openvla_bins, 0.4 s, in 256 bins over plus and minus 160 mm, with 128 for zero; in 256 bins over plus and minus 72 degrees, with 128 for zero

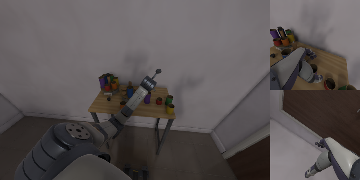R 502 67 204, 22 -67 71, 97 10 -21, 96, tips 15 -12 123, 21 106 124, 4 106 125, -13 107 122, -28 104 102. L 125 -20 721, 52 40 76, 58 48 -65, 67, tips 15 -6 125, 24 -88 125, 6 -88 126, -10 -40 66, -22 -39 60. Head 41 37. Camera 588, 0 -80 -60

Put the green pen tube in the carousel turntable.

128 128 128 128 128 128 255 128 128 128 128 128 128 128 128 128 128 128 128 128 128 128 199 145 129 129 142 138 177 128 128 128 128 128 128 128 128 128 128 128 128 128 128 128 128 128
